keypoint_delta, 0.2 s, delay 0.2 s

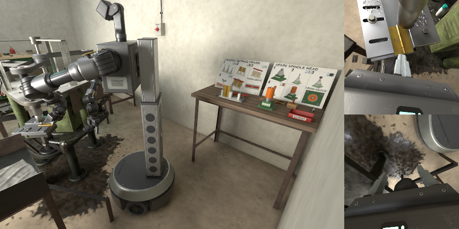R -668 792 1279, -8 99 -13, 83 0 -56, 82. L -880 626 1132, -61 76 20, 32 0 95, 0. Base. Camera 1330, 0 44 90, 100 0 0

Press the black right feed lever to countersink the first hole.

R496436481501499501501500501 L498506500501500504498500496 B500500500
